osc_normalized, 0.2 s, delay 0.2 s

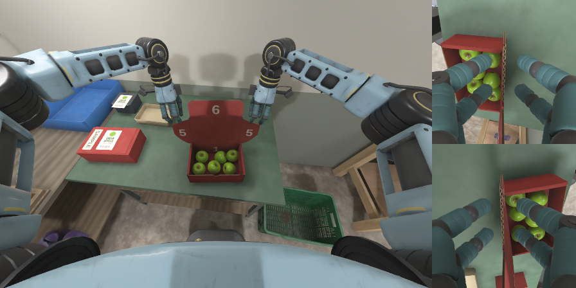R 531 -155 239, -13 8 -99, -98 11 13, 25, tips 18 -21 131, 19 20 131, -19 20 131, -19 -20 131. L 536 157 240, -13 -9 -99, 99 4 -13, 25, tips 19 21 131, 19 -20 131, -19 -21 131, -19 20 131. Base. Head 0 55. Camera 127 0 639, 57 0 -82, 0 -100 0

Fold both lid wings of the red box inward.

[-0.013, 0.010, -0.073, 0.000, 0.004, -0.019, 0.67, 0.000, 0.000, 0.000, 0.000, 0.000, 0.000, 0.000, 0.000, 0.000, 0.000, 0.007, 0.000, -0.015, -0.007, -0.076, 0.000, 0.005, 0.026, 0.76, 0.000, -0.013, 0.003, 0.000, -0.001, 0.009, 0.000, -0.001, 0.015, 0.000, 0.001, 0.015, 0.000, 0.000, 0.000, 0.000, 0.000]
